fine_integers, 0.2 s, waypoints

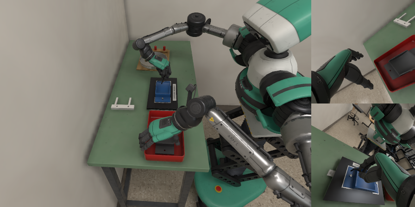R 467 -196 93, -12 0 -99, -97 19 12, 0, tips 16 38 124, 25 53 126, 5 53 125, -10 43 56, -22 42 51. L 464 279 169, 0 0 -100, -100 1 0, 96, tips 15 10 124, 21 -102 125, 4 -104 125, -12 -104 121, -28 -102 104. Base. Camera 448 622 695, 6 -70 -71, -100 -7 -2
46682,-19623,9282,19409,-23454,-1242,0,1574,3822,12417,2456,5298,12577,524,5343,12513,-1001,4323,5622,-2216,4156,5098,46369,27870,16858,-22045,22303,20,9600,1512,967,12380,2133,-10209,12545,368,-10383,12529,-1238,-10422,12136,-2760,-10150,10384,0,0,0

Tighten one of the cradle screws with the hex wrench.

46965,-19280,8743,19589,-23454,-1188,0,1840,5408,11827,2212,4411,12268,507,4567,12117,-1010,4342,5572,-2174,4165,5162,46367,27863,16862,-22044,22302,18,9600,1523,1062,12389,2127,-10313,12561,373,-10328,12552,-1233,-10387,12138,-2791,-10311,10343,9,1,1
